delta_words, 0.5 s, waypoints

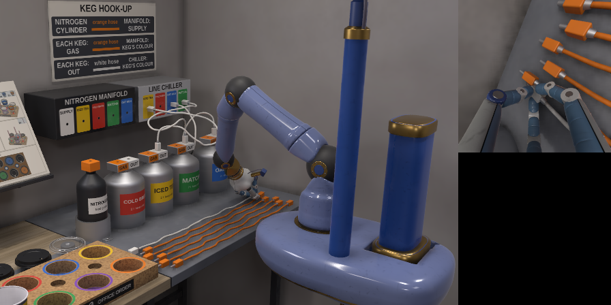R 107 682 1965, 45 69 56, -44 72 -54, 11, tips 0 -11 144, 13 3 145, -15 7 146. Base. Camera 702, 1 26 97, 100 -2 0

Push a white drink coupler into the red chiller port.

R left 1 up 26 tipaway 0 close 11t500508496i484495492m517492491 B500500500
